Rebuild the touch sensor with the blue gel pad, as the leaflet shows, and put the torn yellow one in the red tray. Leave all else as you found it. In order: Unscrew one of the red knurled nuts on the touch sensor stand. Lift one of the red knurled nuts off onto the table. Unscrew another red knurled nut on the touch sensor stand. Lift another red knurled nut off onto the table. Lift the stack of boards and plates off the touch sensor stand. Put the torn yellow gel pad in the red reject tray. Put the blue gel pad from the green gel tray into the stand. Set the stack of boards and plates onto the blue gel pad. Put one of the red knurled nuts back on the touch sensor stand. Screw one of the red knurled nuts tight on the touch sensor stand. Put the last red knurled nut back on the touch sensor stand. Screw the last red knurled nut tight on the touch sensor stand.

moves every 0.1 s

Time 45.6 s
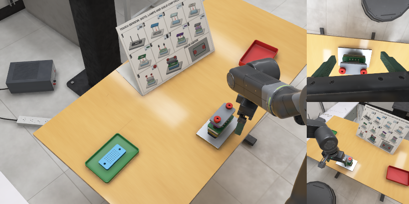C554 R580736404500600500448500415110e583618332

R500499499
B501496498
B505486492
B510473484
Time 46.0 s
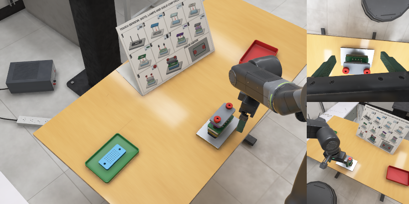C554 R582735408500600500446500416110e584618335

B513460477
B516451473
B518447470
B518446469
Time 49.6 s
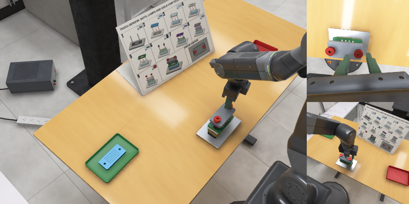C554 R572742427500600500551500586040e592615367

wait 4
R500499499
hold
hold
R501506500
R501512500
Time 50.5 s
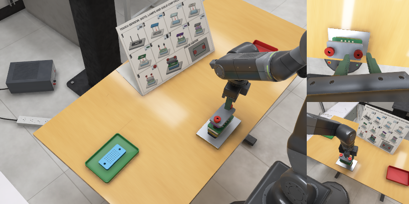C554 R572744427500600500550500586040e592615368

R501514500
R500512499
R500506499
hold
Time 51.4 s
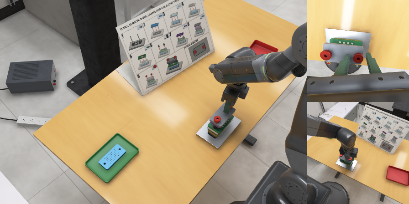C554 R572748427500600500550500586040e589617372

hold
hold
hold
R500500499500496500492
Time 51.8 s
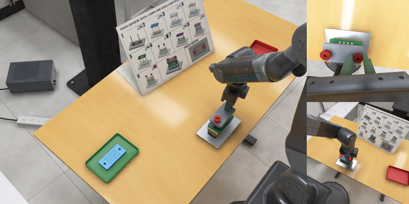C554 R572748427500600500550500587023e589617372

R500500499500475500500
R500500499500453500500
R500500499499444500504
R500500499499442500500
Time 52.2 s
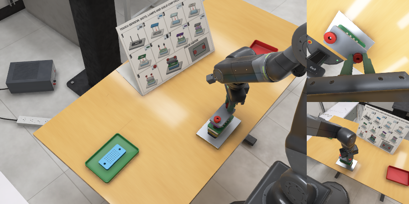C554 R572748427500600500482500598022e589617372

R500500499499441501500
R500499499499441501500
R500499499500442500500
R500499499500442500500
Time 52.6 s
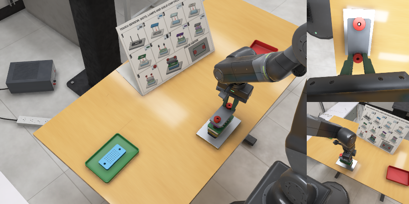C554 R572748427500600500417500556022e589617372

R500499500500442500500
R500499500500442500500
R500499500500442500500
R500499500500442500500
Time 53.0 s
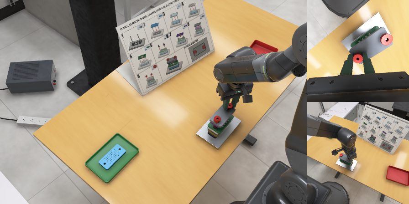C554 R572748427500600500408500460022e589617372

R500499500500442500500
R500499499500442500500
R500499499500442500500
R500499499500442500500
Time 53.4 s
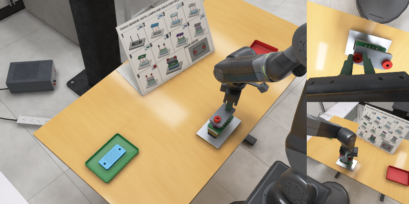C554 R572748427500600500474500404022e589617372

R500499499500442500500
R500499499500442500500
R500499499500442500500
R500499499500441500500
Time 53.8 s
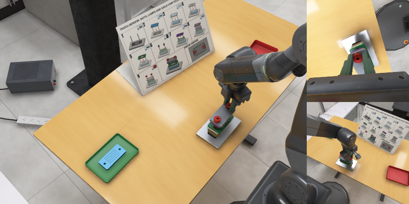C554 R572748427500600500559500419022e589617372

R500499499500441500500
R500499499500442500500
R500499499499442500500
R500499499499446500500
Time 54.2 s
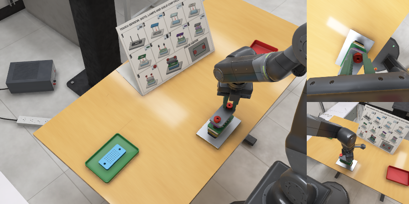C554 R572748427500600500599500485022e589617372

R500499499500467500500
R500499499500489500500
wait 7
R500499498500500500510
hold
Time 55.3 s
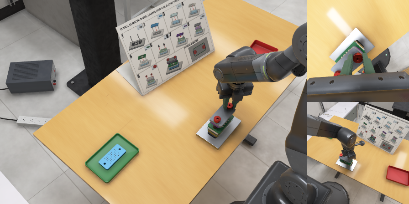C554 R572748427500600500599500514022e589617372

hold
hold
R500499499
hold
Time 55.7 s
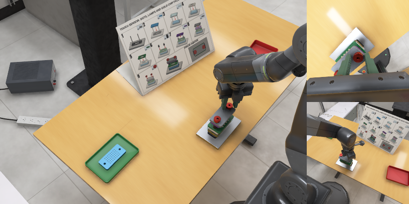C554 R572747427500600500599500514032e590617371

R501500500500513500500
R501500499500537500500
R500500499500553500500
R500499500500558500500
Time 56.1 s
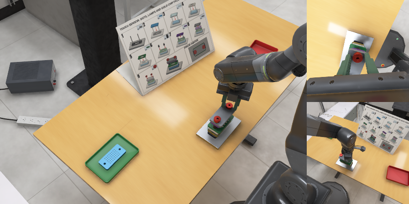C554 R572748427500600500594500466032e590617372

R500499500500558500500
R500500499500558500500
R500500499500558499500
R500500499500558499500
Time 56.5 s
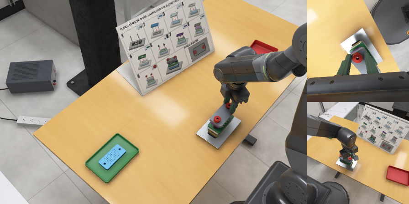C554 R572748427500600500522500402032e590617372

R500500499500558500500
R501499499500558500500
R501499500500558500500
R500500500500558500500
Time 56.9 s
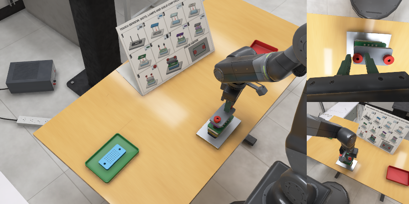C554 R572748427500600500437500422032e590617372

R500500499500558500500
R500500499500558499500
R500499499500558500500
R500500500500558500500
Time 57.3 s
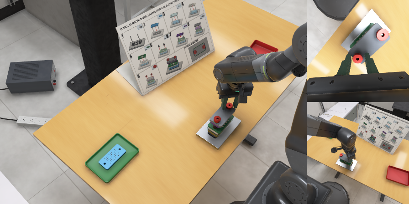C554 R572748427500600500401500489032e590617372

R501500500500558500500
R500500499500558500500
R500499499500558500500
R500499499500558500500
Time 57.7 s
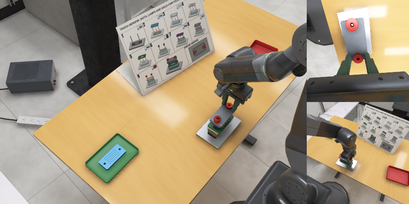C554 R572748427500600500438500578032e589617372

R500500499500558500500
R500500499500558500500
R500500500500558499500
R501499500500558499500
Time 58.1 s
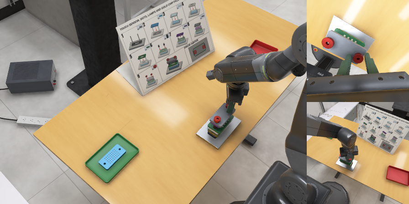C554 R572748427500600499511501599032e589617372

R500499499501545500500
R500500499501521500500
R500500499500505500500
hold
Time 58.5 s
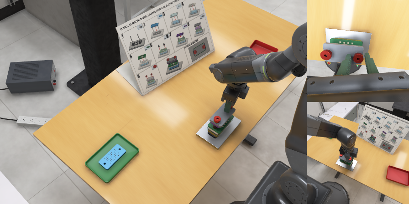C554 R572748427500600500550500586032e589617372

hold
R501499500500500500488
hold
R500500499
hold
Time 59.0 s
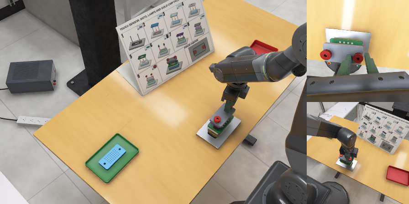C554 R572748427500600500550500586032e589617372

hold
hold
R500499499500486500500
R500499499500463500496
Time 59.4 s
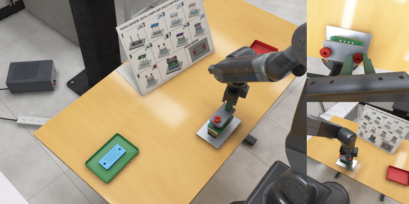C554 R572748427500600500535500594023e589617372

R500499499500447500500
R500499499500442501500
R500499499500442501500
R500499499500442500500
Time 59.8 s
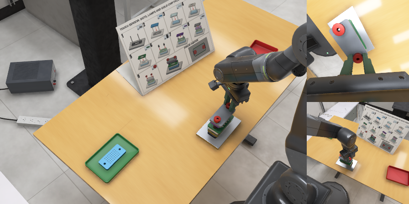C554 R572748427500600500450500587023e589617372

R500499499500442500500
R500499499500442500500
R500499499500442500500
R500499499500442500500
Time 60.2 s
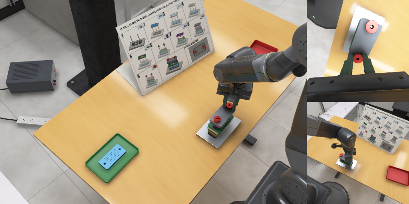C554 R572748427500600500401500515023e589617372

R500499499500442500500
R500499499500442500500
R500499499500442500500
R500499499500442500500
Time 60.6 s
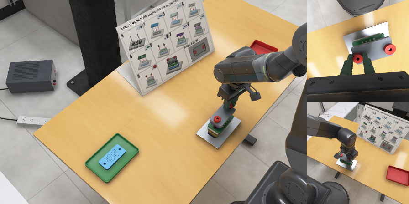C554 R572748427500600500426500432023e590617372

R500499499500442500500
R500499499500441500500
R500499499500441500500
R500499499500442500500
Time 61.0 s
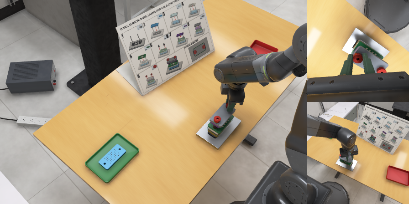C554 R572748427500600500507500400023e590617372

R500499499500442500500
R500499499500442500500
R500499499500442500500
R500499499500442500500
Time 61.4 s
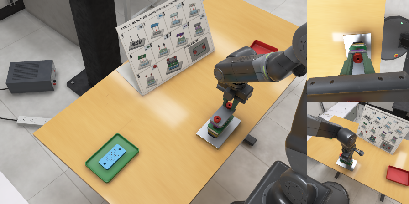C554 R572748427500600500582500443023e590617372

R500499499500442500500
R500499499500442500500
R500499499500455500500
R500499499500479500500
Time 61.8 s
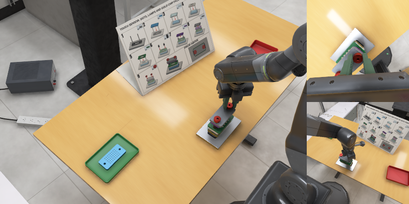C554 R572748427500600500600500510023e590617372

hold
hold
R500499499500500500510
hold
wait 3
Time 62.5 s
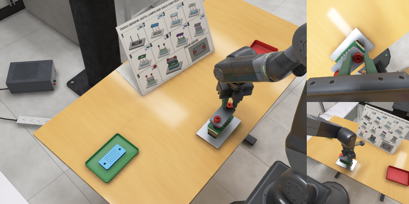C554 R572748427500600500599500514033e590617372

hold
R501500499500504500500
R501500499500525500500
R500499500500547500500
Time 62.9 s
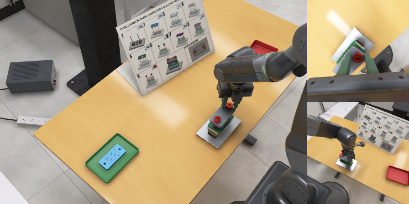C554 R572748427500600500600500506033e590617372

R500499500500556500500
R500500499500558500500
R500500499500558499500
R500499499500558499500
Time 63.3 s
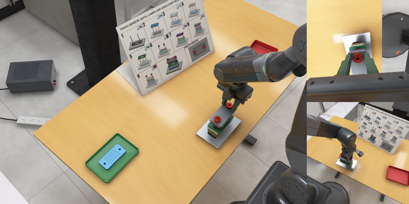C554 R572747427500600500562500421033e590617372

R500499499500558500500
R501500499500558500500
R501500500500558500500
R500500500500558500500
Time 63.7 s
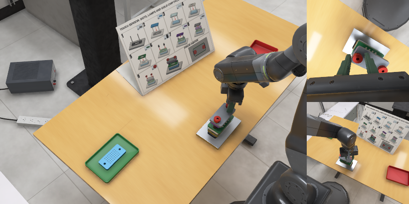C554 R572747427500600500488500401033e590617372

R500499499500558500500
R500499499500558500500
R500500499500558500500
R500500500500558500500
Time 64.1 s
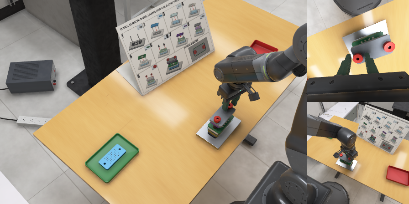C554 R572747427500600500410500457033e590617372

R500500500500558500500
R500499499500558500500
R500499499500558500500
R501500499500558500500
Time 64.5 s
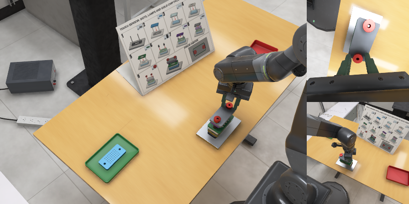C554 R572747427500600500410500543033e590617372

R501500499500558500500
R500499499500558500500
R500499500500558499500
R500500500500558499500
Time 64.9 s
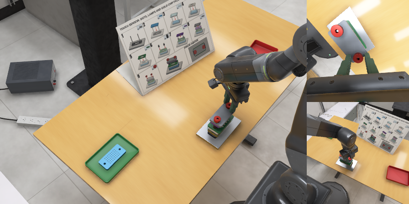C554 R572747427500600500478500597033e590617372

R500500499500558500500
R500499499501554500500
R500499499501534500500
R500500499
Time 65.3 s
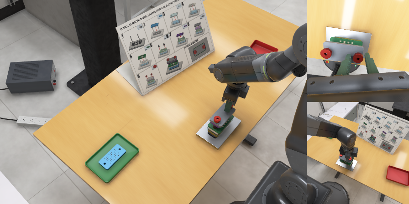C554 R572747427500600500549500587033e590616371

hold
R501500500500500500500
R501499500500500500488
hold
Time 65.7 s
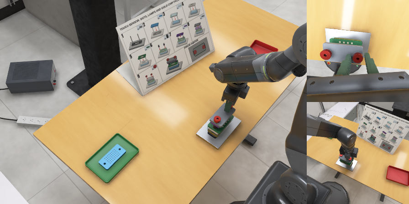C554 R572747427500600500550500586033e590617372

hold
R500500499
R500500499500496500500
R500500499500475500500
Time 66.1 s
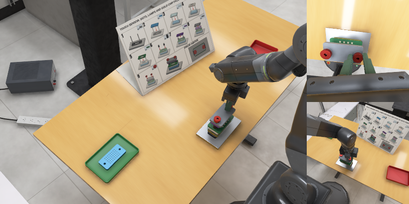C554 R572747427500600500548500588024e590616372

R500500499500453500496
R500500499500444500500
R500500499500442500500
R500500499500442500500
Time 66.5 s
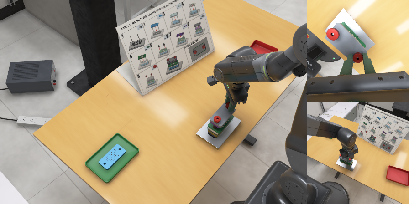C554 R572747427500600500471500596023e590616371

R500500499499442500500
R500500499499442500500
R500500499500442500500
R500500499500442500500
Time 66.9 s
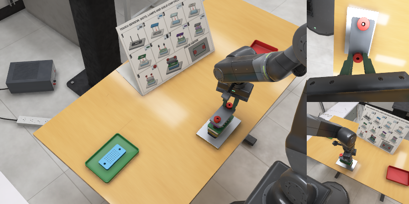C554 R572747427500600500407500537023e590616371

R500500499499442500500
R500500499499442500500
R500500499500442500500
R501500499500441501500
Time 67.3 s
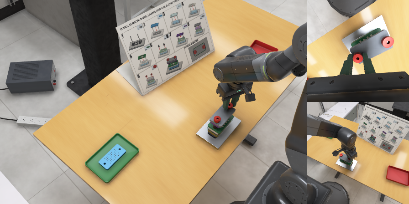C554 R572747427500600500413500451023e590617372

R501500499500441501500
R501500499500442500500
R501500499500442499500
R501500499500442500500
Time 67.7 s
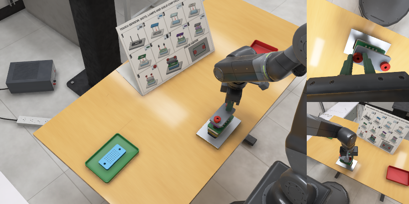C554 R572747427500600500485500401023e590617372

R501499499500442500500
R501499499500442500500
R501499500500442500500
R501499500500442500500
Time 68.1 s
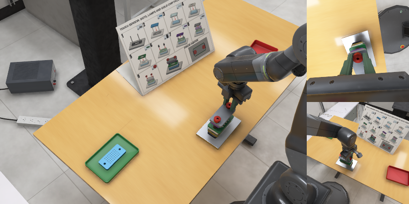C554 R572747427500600500559500419023e590617372

R501499500500442500500
R501499500500442500500
R500499500500446501500
R500499500500466501500
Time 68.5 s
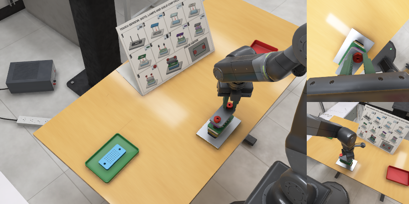C554 R572747427500600499600500504023e590617372

hold
hold
R500500500501500500500
hold
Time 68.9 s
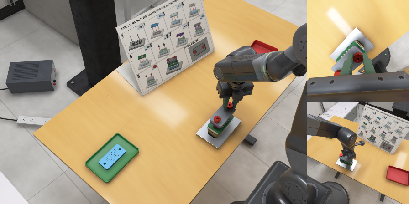C554 R572747427500600500599500514023e590616372

hold
R501500500500500500510
R501500500500500500509
hold
hold
